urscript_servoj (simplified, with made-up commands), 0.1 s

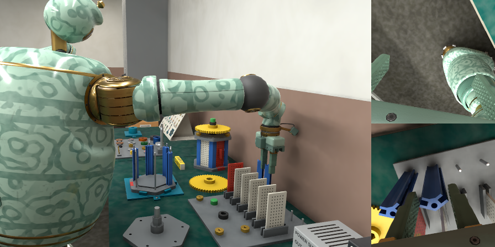R joints 108 50 -117 65 129 -87 77, 581 -438 131, 0 0 -100, -63 -77 0, 40. L joints 149 80 -118 118 156 -133 87, 382 399 323, 0 1 -100, 0 -100 -1, 110. Torso joints 270. Base. Camera -400 -737 487, 82 54 -20, 55 -83 1
right: servoj([1.8882, 0.8812, -2.0411, 1.1418, 2.2483, -1.5210, 1.3354])
right: rq_move(163)
left: servoj([2.6077, 1.3980, -2.0530, 2.0556, 2.7157, -2.3219, 1.5159])
left: rq_move(0)
set_torso([0.270])
set_base([0.000, 0.000, 0.0000])

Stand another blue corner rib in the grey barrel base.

right: servoj([1.8963, 0.8802, -2.0529, 1.1441, 2.2525, -1.5150, 1.3326])
